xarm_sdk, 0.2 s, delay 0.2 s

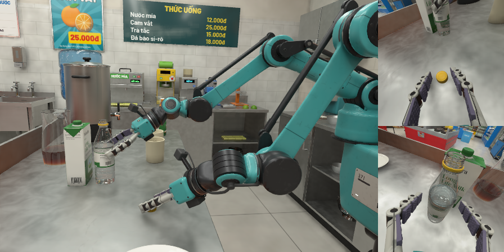R 924 -208 992, 82 21 -53, 25 -97 0, 94. L 773 -14 906, 63 -52 -57, -64 -77 0, 50. Camera 768 596 1246, -14 -97 -21, -99 13 4
right.set_servo_cartesian([923.8, -208.3, 991.9, -179.9, -58.0, 14.4])
right.set_gripper_position(689)
left.set_servo_cartesian([773.1, -14.0, 905.6, 179.9, -54.9, -39.5])
left.set_gripper_position(366)

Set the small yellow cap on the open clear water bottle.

right.set_servo_cartesian([927.8, -207.2, 989.8, -180.0, -58.1, 14.3])
left.set_servo_cartesian([773.0, -14.2, 902.8, 179.9, -54.9, -39.5])
